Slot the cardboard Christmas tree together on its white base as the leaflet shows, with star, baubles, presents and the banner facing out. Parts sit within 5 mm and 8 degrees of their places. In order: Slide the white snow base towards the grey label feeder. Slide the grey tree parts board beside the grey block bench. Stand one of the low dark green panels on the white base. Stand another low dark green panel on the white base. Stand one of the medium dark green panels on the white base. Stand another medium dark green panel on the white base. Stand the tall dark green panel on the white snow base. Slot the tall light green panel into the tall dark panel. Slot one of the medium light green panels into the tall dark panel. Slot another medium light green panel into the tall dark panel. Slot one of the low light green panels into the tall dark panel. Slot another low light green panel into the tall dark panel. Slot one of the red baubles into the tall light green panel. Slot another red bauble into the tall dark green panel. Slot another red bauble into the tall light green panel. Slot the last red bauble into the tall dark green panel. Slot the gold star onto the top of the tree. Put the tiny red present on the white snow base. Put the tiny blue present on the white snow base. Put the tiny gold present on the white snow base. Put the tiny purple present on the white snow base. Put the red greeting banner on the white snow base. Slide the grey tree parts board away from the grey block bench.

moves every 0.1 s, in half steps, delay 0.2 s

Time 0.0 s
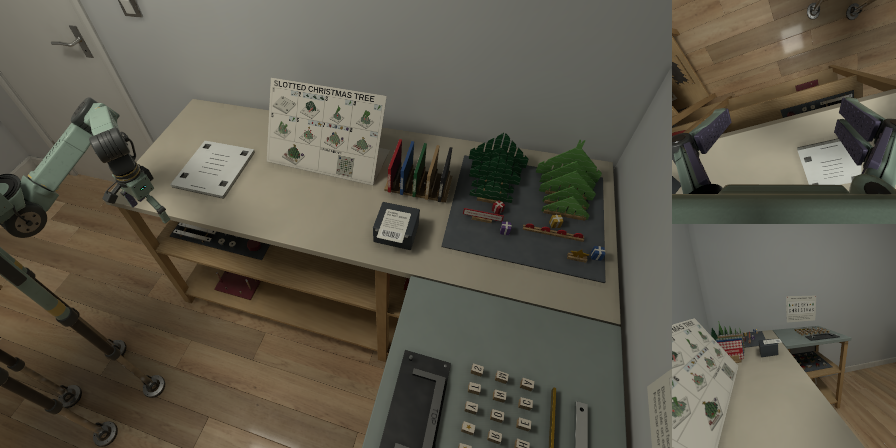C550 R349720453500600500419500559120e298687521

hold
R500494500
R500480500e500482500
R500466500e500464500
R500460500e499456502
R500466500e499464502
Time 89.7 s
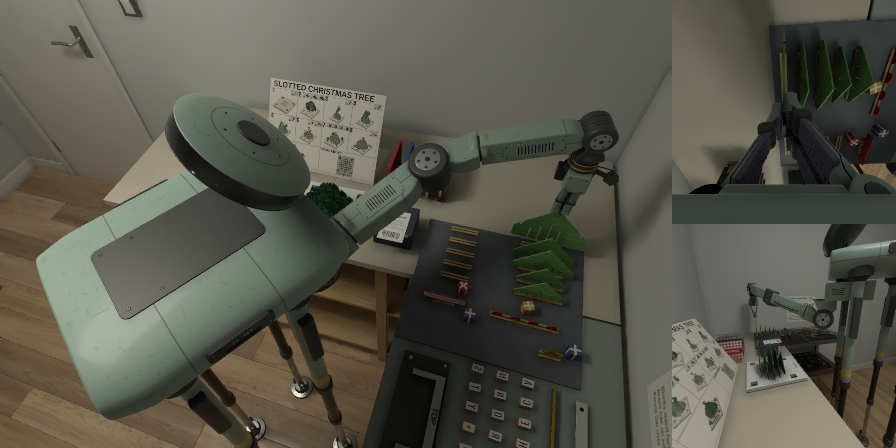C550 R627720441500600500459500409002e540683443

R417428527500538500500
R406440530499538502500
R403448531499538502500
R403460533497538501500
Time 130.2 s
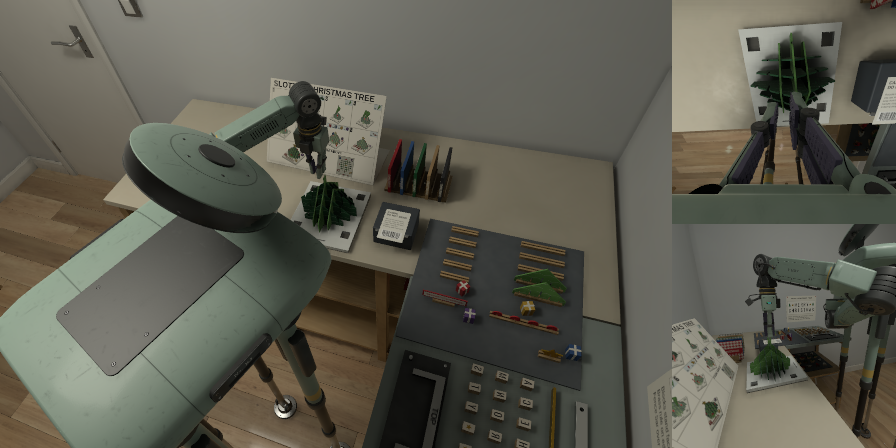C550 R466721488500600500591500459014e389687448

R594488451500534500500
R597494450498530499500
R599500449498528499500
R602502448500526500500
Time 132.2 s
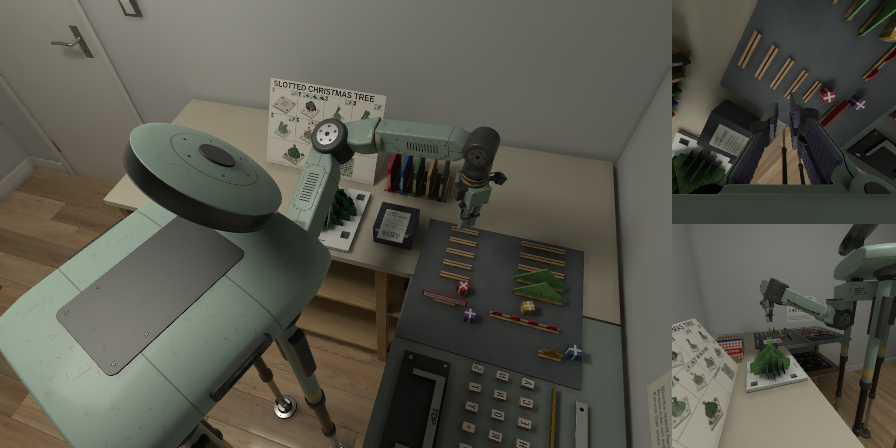C550 R568726435499600500525500403014e482680467

R596522452501522498500
R599524451501524498500
R596524452501526498500
R596526454501528496500
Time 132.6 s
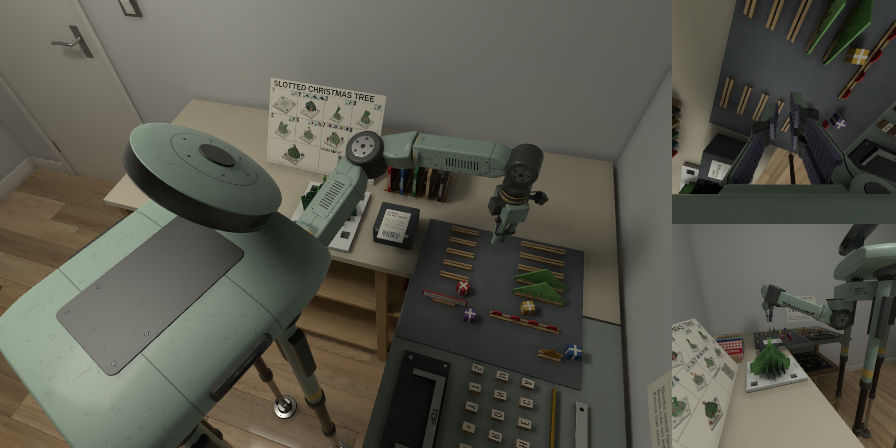C550 R589730424499600500509500400014e503683457

R593530455501530496500
R585530459501534498500
R568528468501534498500
R547524480501532498500
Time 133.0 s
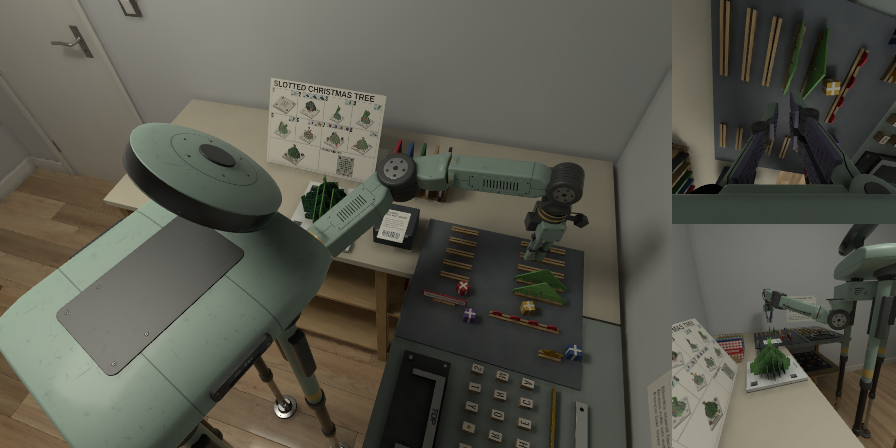C550 R608736414499600500488500401014e522689441

R523518493501522498500
R511510499499514497500
hold
R501502503501502498500
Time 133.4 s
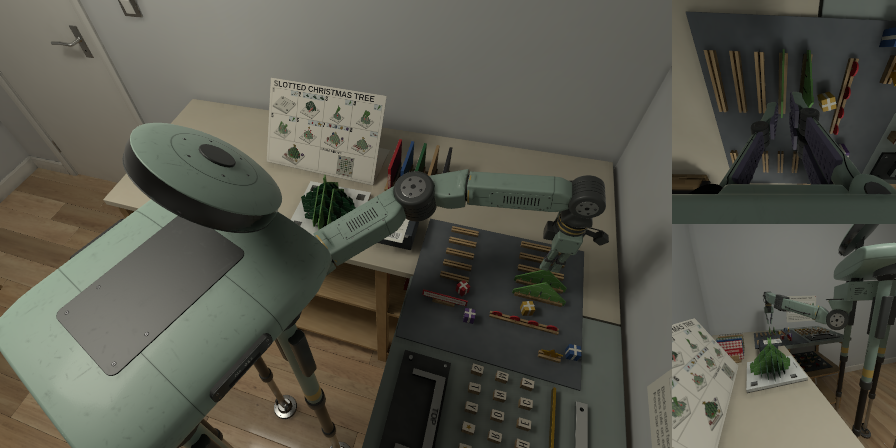C550 R617741409499600500467500406014e530694429

hold
R500500500
R500500500
R499508502
R499516502
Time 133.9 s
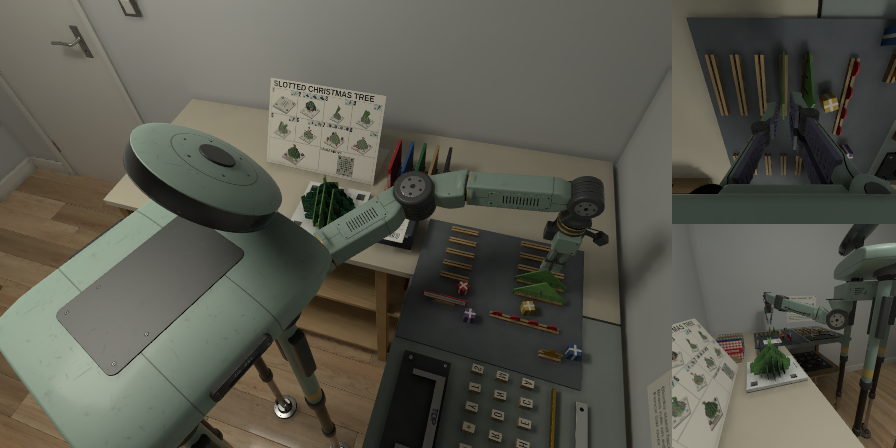C550 R617741410500600500466500406014e530694430

R501520503
R501520503
R500522500
R498520499
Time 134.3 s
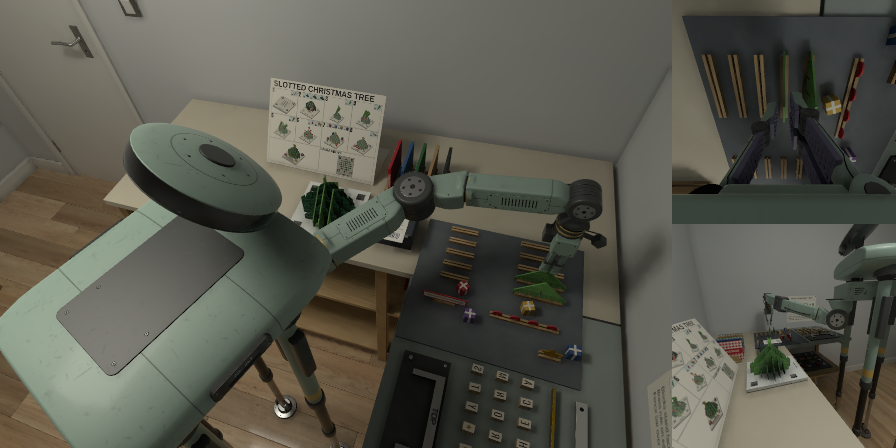C550 R617744410500600500466500406014e530695431

R500516500
R500510500
hold
hold
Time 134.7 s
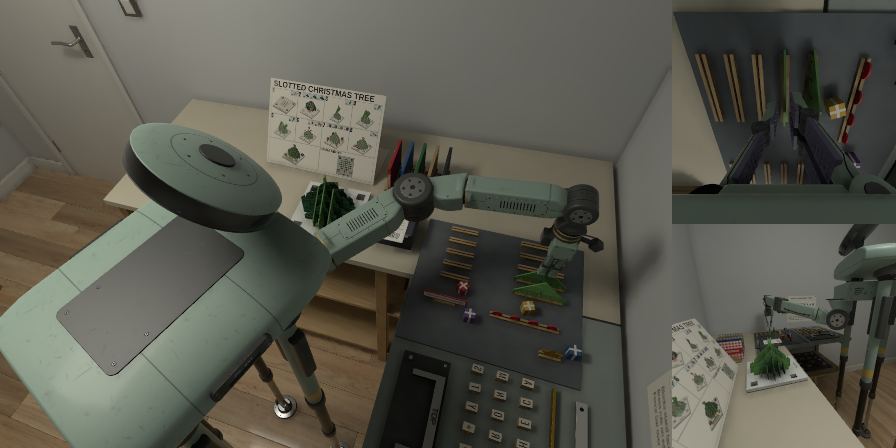C550 R617748410500600500466500406014e530697432

hold
R500500500500500500486
hold
hold
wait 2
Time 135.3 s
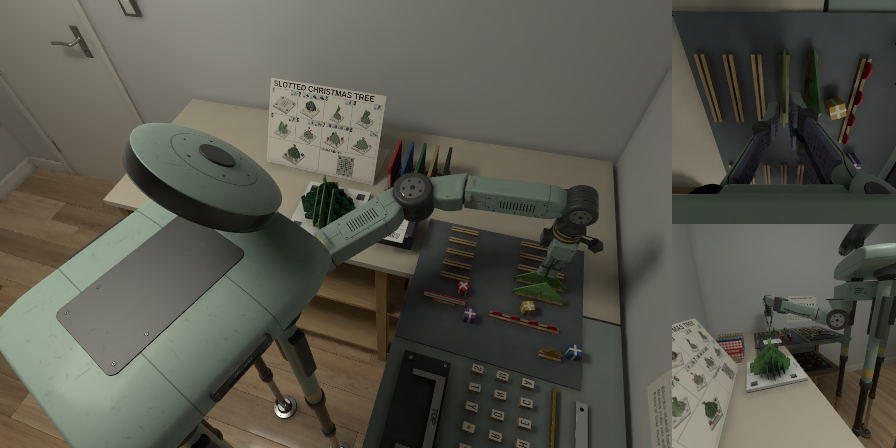C550 R617748410500600500466500406009e530697432

hold
hold
hold
R500486500500502500500
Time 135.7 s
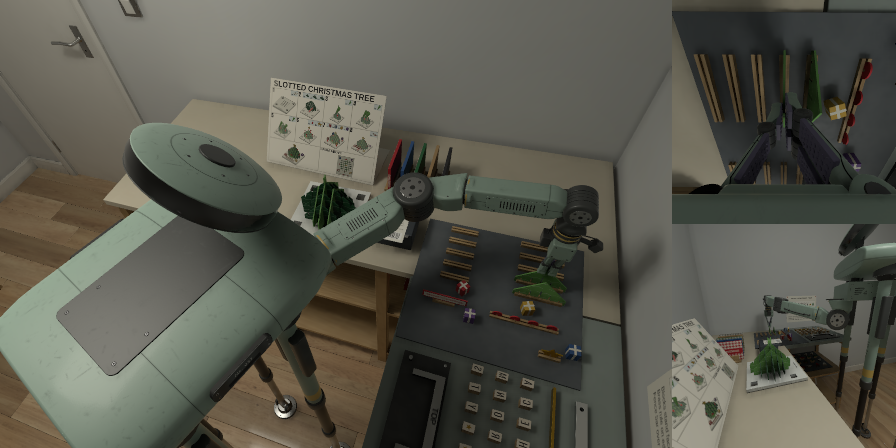C550 R617748410500600500466500406002e530697432

R497472501500506500500
R490466505500516500500
R477466511500526500500
R454462525500532500500
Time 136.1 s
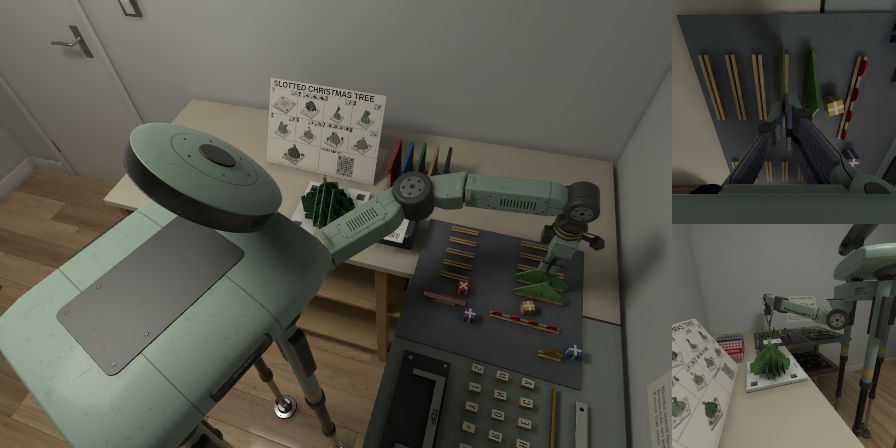C550 R617745410500600500463500407002e530696432

R433460537499536502500
R419460547499534502500
R412464549499532502500
R407466551499530502500
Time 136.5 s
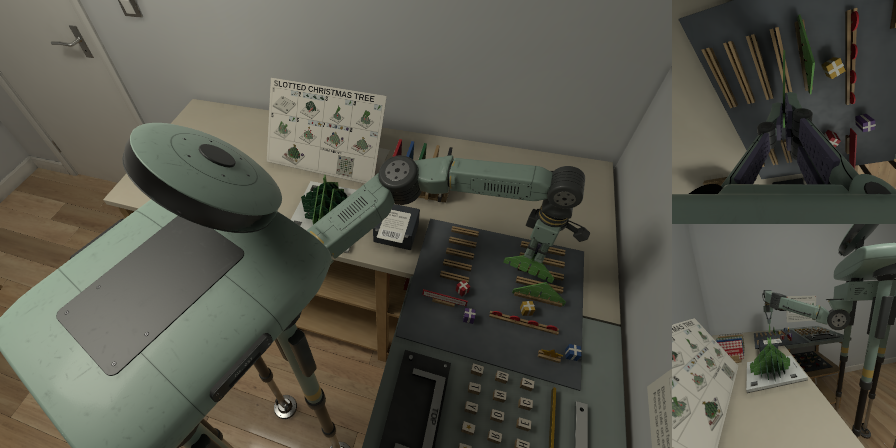C550 R606736416501600500442501418002e522691441

R405470551499526502500e415478566
R405472551499524502500
R405474551499524504500
R404474552499524504500
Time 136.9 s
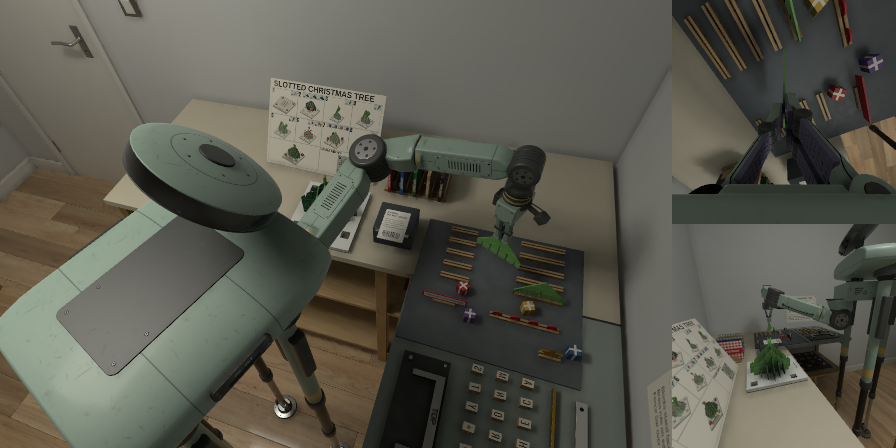C550 R586730427501600501426501432002e505686457

R404476552499522502500
R403478552499522502500
R404480552499520502500
R404480552499520502500
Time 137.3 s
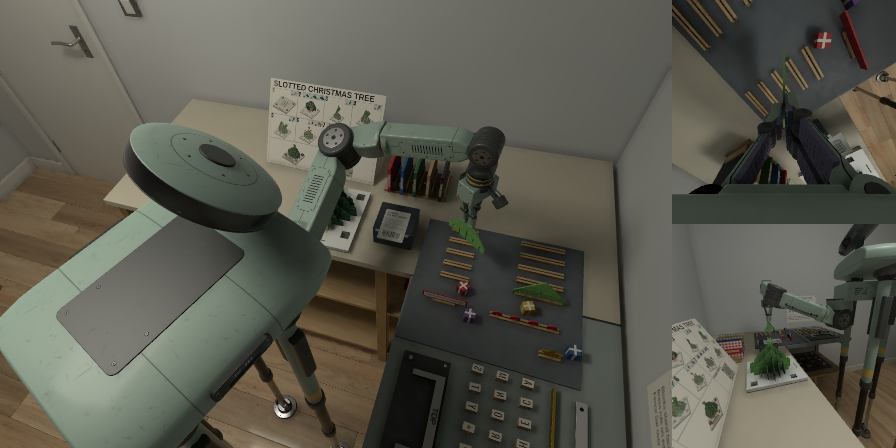C550 R566724438501600501416501446002e486684468

R404480552499520502500
R404482552499522502500e401496513
R402484554499522504500e391486504
R403484552499522502500
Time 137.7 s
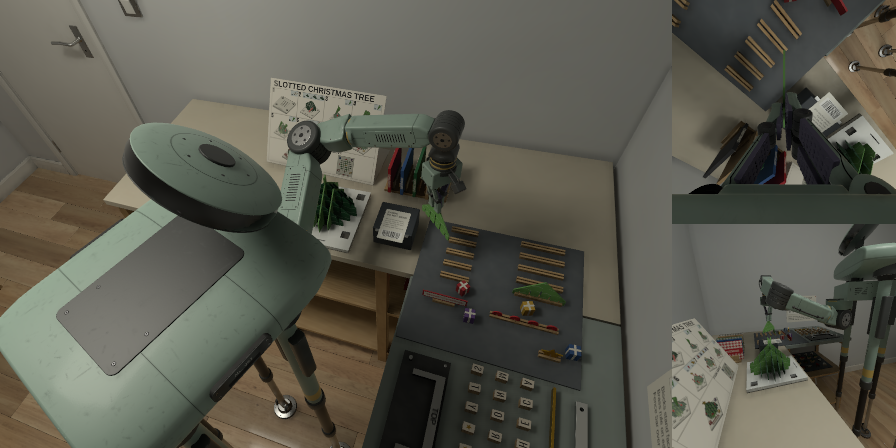C550 R546720448501600500409501459002e466686474

R402486554499522502500e397498493
R404488552499522502500e398494485
R403488552499522502500e398488477
R402490554501524503500e398494472
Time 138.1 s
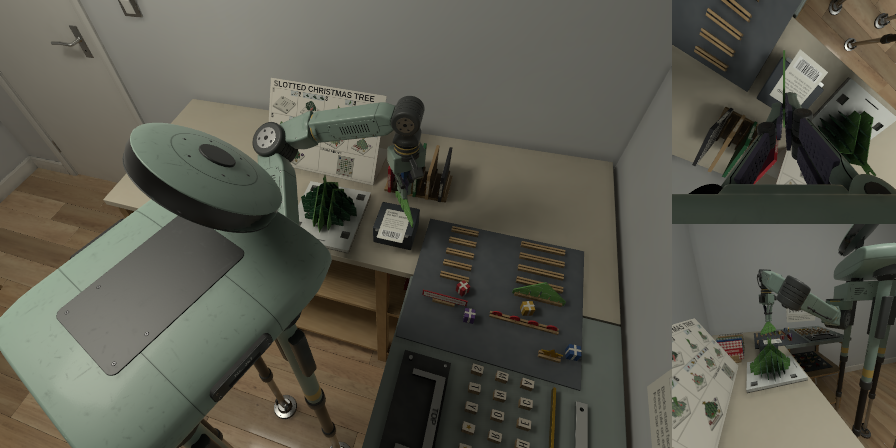C550 R525717460501600500403501475002e443685474

R399494555499526502500e402494465
R402500554499528502500e407502463
R403502552500530500500e411502458
R408508549502534501500e420502456
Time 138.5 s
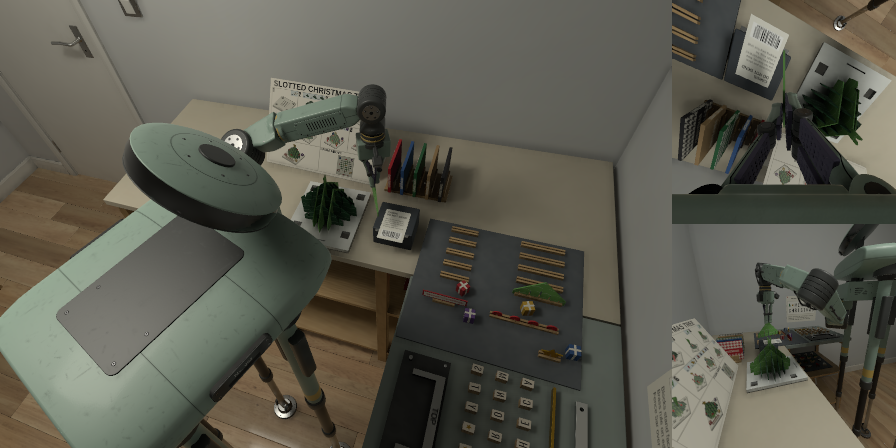C550 R502716472500600500400500496002e416684467

R418514544502536501500e432498456
R437522536499534502500e449506468
R461526521499530502500e471516486
R482524511501522503500e485514495
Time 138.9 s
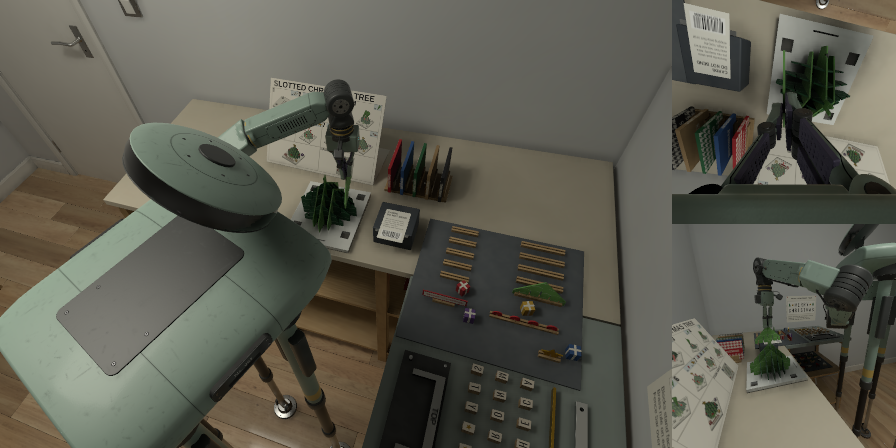C550 R486718481501600500402501518002e404684460

R492516504502514501500e491504495
R497508501500508500500e496496494
hold
hold
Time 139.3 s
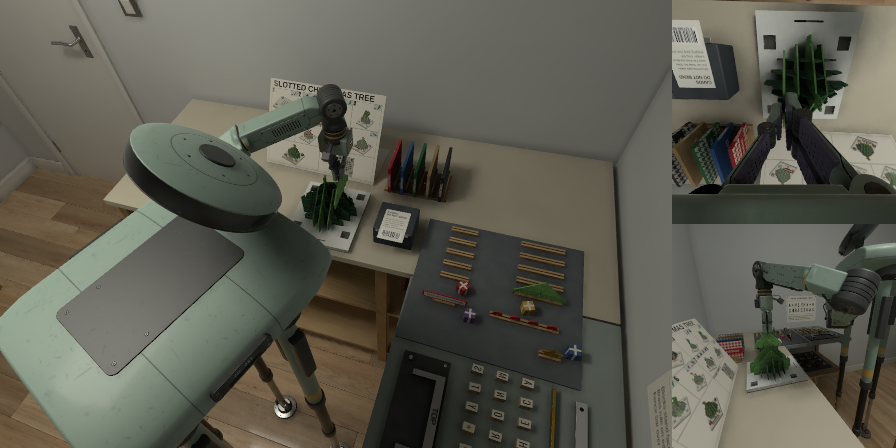C550 R482722483500600500405500532002e399687457

hold
R499504502
R501508503
R501518503
R500526500
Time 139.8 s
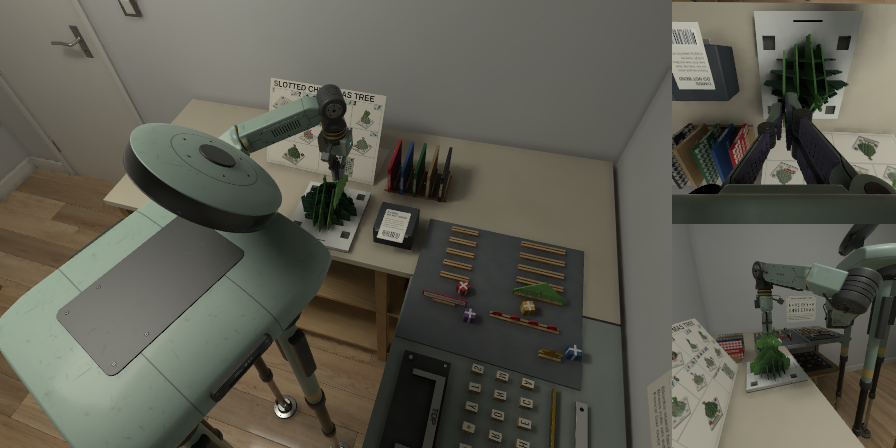C550 R482722483500600500405500532002e399686457

R500532500
R500532500
R500532500
R500530500
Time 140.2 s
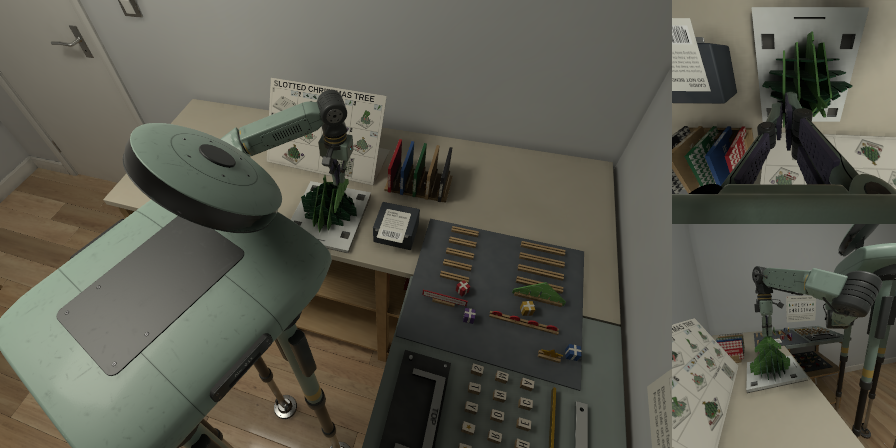C550 R482727483500600500405500532002e398689457

R500530500
R500532500
R501532498
R501530498
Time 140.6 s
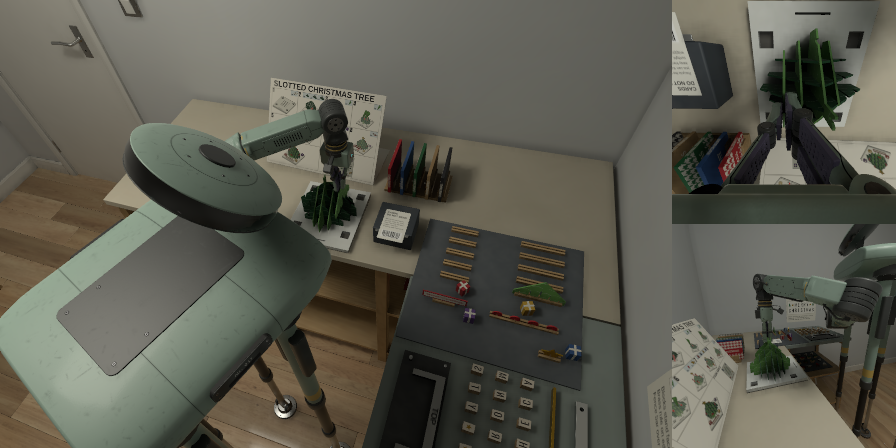C550 R482734483500600500405500532002e397692458

R501526498
R500522500
R500516500
R500508500500500500510
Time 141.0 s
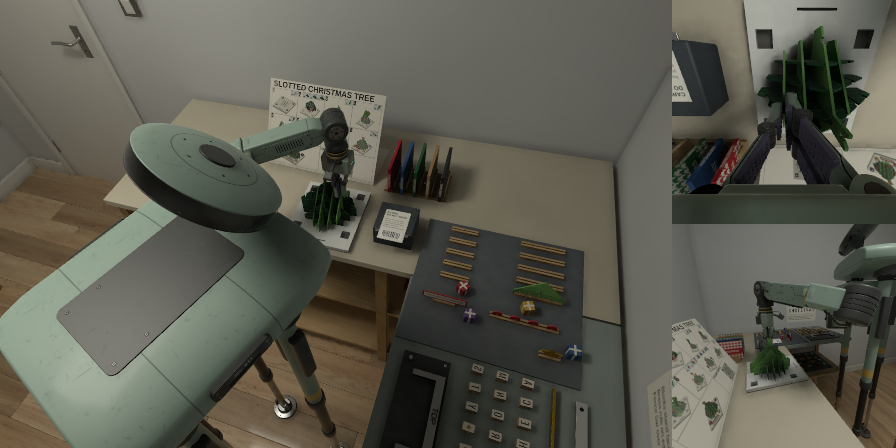C550 R482740483500600500405500532002e397695458

R500504500500500500503
hold
hold
hold
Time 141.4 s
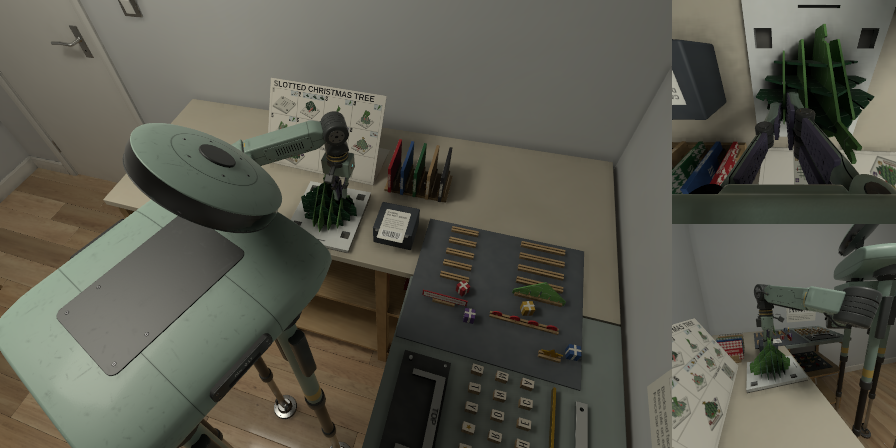C550 R482743483500600500405500532008e396697459

hold
hold
R500482500
R502464501500498500506
R503452499500492500500
